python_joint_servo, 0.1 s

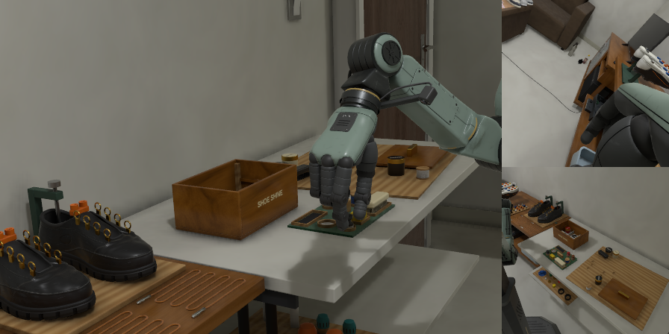R joints -10 16 114 17 -96 -21, 593 166 156, 0 1 -100, 79 62 0, 18, tips 20 30 148, 20 83 150, 8 52 90, -13 49 79. Torso joints 645. Base. Camera 959 1085 481, -22 -95 -24, -97 24 -5
arm.servo_j([-0.172, 0.275, 1.984, 0.296, -1.670, -0.372])
arm.gripper.move(0.018)
arm.move_thumb(0.020, 0.030, 0.148)
arm.move_index(0.020, 0.083, 0.150)
arm.move_middle(0.008, 0.052, 0.090)
arm.move_ring(-0.013, 0.049, 0.079)
torso.move(0.645)
base.move(0.000, 0.000, 0.000)

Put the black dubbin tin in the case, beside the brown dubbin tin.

arm.servo_j([-0.177, 0.274, 1.985, 0.291, -1.669, -0.369])
arm.move_thumb(0.019, 0.030, 0.148)
arm.move_index(0.020, 0.082, 0.150)
arm.move_middle(0.007, 0.053, 0.090)
base.move(0.000, 0.000, -0.018)
